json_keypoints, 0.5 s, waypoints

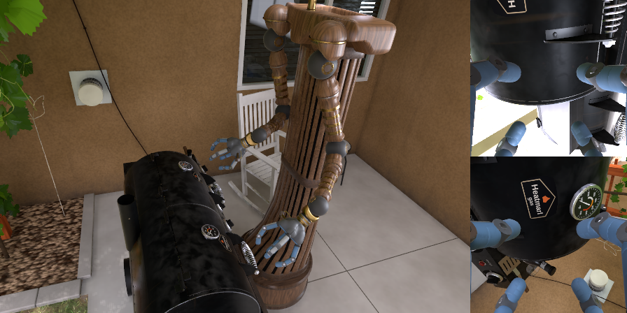R 467 -14 1216, 70 -36 -62, 20 -73 65, 98, tips 0 -59 179, 58 0 179, 0 58 179, -58 0 179. L 432 630 1143, 77 10 -63, -43 -65 -63, 97, tips 0 59 179, 58 0 179, 0 -58 179, -58 0 179. Camera 910 1401 2169, -31 -79 -53, -94 33 5
{"right": {"points": [383.6, 29.4, 1290.2, 455.6, 29.0, 1177.7, 478.9, -57.1, 1254.3], "thumb": [0.0, -58.9, 178.7], "index": [58.3, 0.0, 178.9], "middle": [0.0, 58.3, 178.9], "ring": [-58.4, 0.0, 178.8]}, "left": {"points": [338.9, 617.9, 1218.2, 406.5, 592.0, 1105.9, 456.8, 668.0, 1180.0], "thumb": [0.0, 58.8, 178.8], "index": [58.3, 0.0, 179.1], "middle": [0.0, -58.2, 179.1], "ring": [-58.3, 0.0, 179.1]}}

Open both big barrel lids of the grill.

{"right": {"points": [323.6, -11.8, 1104.0, 391.6, 24.5, 994.7, 441.2, -59.3, 1061.5], "thumb": [0.0, -59.1, 178.8], "index": [58.6, 0.0, 179.0], "middle": [0.0, 58.6, 179.0], "ring": [-58.6, 0.0, 178.9]}, "left": {"points": [324.5, 503.7, 1097.2, 390.0, 463.3, 987.9, 443.6, 545.6, 1053.2], "thumb": [0.0, 58.6, 178.7], "index": [58.6, 0.0, 179.1], "middle": [0.0, -58.6, 179.1], "ring": [-58.6, 0.0, 179.1]}}
